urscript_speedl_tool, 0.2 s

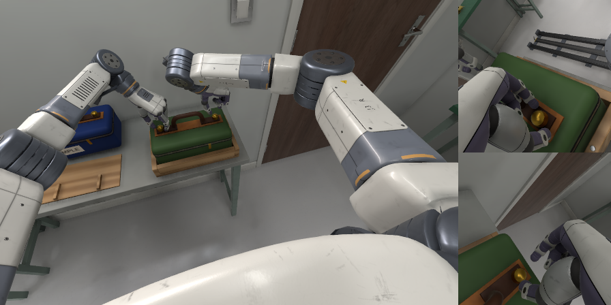R -51 443 519, 1 100 0, 72 0 69, 17, tips 15 24 124, 15 70 126, 6 43 74, -10 40 66, -22 39 59. L -243 473 458, 0 100 0, -97 0 23, 18, tips 15 -23 124, 15 -70 125, 7 -44 65, -10 -42 58, -22 -41 53. Base. Camera 631, 0 81 59, 100 0 0

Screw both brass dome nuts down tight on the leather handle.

speedl(in_tool([-0.001, -0.003, 0.007, 0.00, 0.00, 0.00]), a=5) # right
rq_move(209) # right
set_thumb([0.000, 0.000, 0.000]) # right
set_index([0.000, 0.000, 0.000]) # right
set_middle([0.000, 0.000, 0.000]) # right
set_ring([0.000, 0.000, 0.000]) # right
set_little([0.000, 0.000, 0.000]) # right
speedl(in_tool([0.000, 0.000, 0.000, 0.00, 0.00, 0.00]), a=5) # left
rq_move(205) # left
set_thumb([0.000, -0.005, 0.004]) # left
set_index([-0.002, 0.007, 0.004]) # left
set_middle([-0.005, 0.007, 0.031]) # left
set_ring([0.000, -0.003, 0.012]) # left
set_little([0.002, 0.007, 0.008]) # left
set_base([0.000, 0.000, 0.00])
